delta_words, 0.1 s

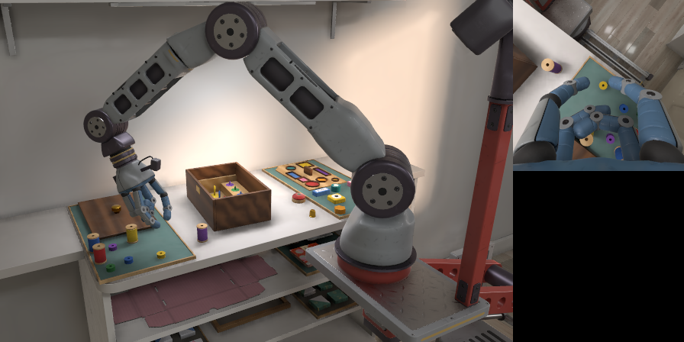R -240 504 1009, 41 90 -16, -38 1 -93, 27, tips 18 -20 147, 18 23 147, -18 -20 97, -18 9 126. Base. Camera 601, 0 35 94, 100 0 0

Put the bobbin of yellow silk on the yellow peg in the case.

R left 8 down 40 near 7 tipaway 0t500501500i500500500m500498500r500505496
